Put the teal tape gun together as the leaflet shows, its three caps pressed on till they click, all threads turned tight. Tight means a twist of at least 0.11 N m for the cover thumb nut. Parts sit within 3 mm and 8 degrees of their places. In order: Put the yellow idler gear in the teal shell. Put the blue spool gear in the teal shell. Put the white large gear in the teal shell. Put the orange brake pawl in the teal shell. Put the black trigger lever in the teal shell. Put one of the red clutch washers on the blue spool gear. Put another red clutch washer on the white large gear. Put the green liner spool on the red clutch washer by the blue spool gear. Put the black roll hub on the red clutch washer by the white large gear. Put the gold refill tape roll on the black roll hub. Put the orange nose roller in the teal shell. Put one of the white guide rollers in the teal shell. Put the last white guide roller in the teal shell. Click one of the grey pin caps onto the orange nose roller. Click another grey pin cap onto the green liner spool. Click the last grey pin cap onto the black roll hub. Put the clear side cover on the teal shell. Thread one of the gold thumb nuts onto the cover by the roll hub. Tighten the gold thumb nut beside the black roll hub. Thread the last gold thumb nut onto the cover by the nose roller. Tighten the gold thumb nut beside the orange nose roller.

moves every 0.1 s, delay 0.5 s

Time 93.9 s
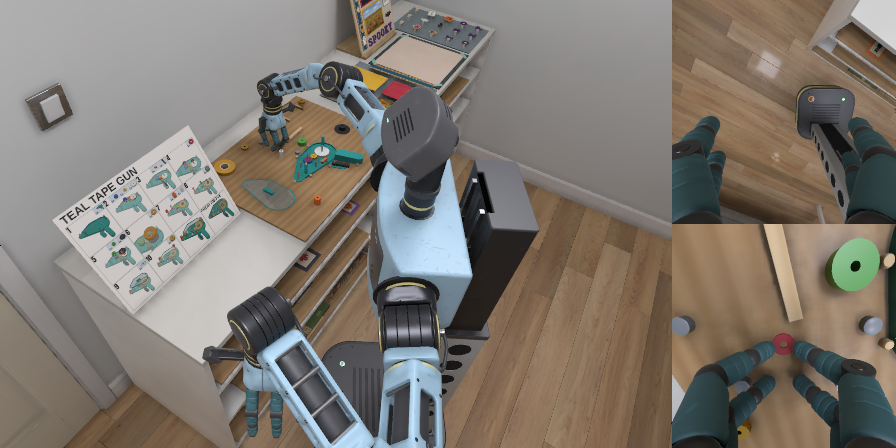C548 R459761573500600500569500428015t518484631i519516631m481516631r481484631e511671529 L481693330500600500503500600111t519566631i519434631m481434631r481566631e531673284

hold
R501501500t500505500i500495500m500495500r500505500
hold
R501500500t500505500m500494500r500505500
Rt500505500i500495500m500493499r500505500
Rt500505500i500495500m500493499r500505500
R500501500t500501500i500501500m500494500r500505500
Rt500499500m500495500r500505500
Rt500504499i500495498m500498499r500503499
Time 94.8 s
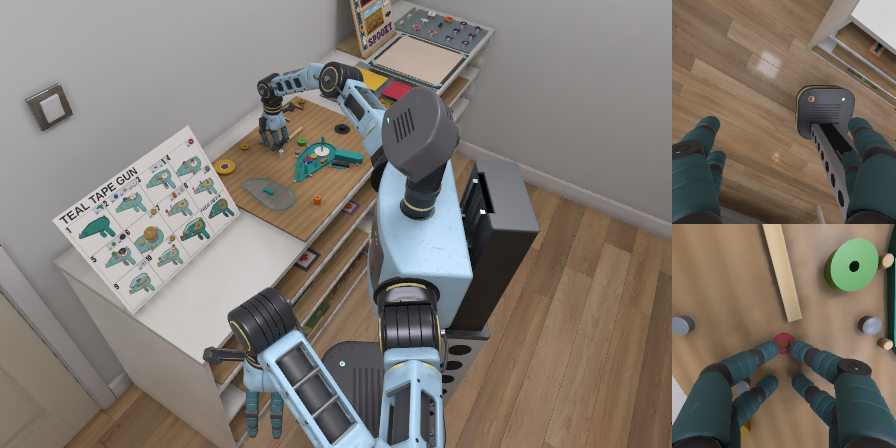C548 R459761573500600499569500428007t518489631i519512631m481514632r481488631e511671529 L481693330500600500503500600111t519566631i519434631m481434631r481566631e531673284

R501500500t500507497i500490496m500494496r500507496
Rt500510496i500485494m500489494r500511494
R501501499i500484494m500489494r500511494
hold
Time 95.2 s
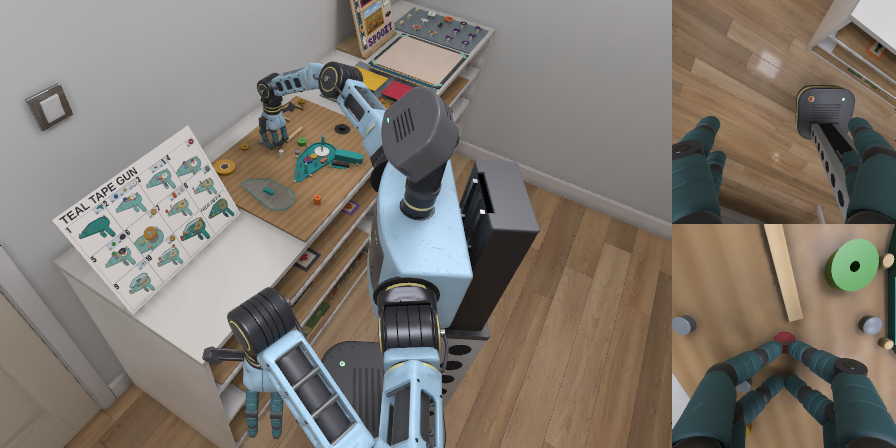C548 R459761573500600500569500428005t518491631i519511631m481507631r481493631e510671529 L481693330500600500503500600111t519566631i519434631m481434631r481566631e531673284

hold
R502493500
R504486499500502500500
R511479498501507500500
R520476496501513500500
R532477494500521500500
R542480493500528500500
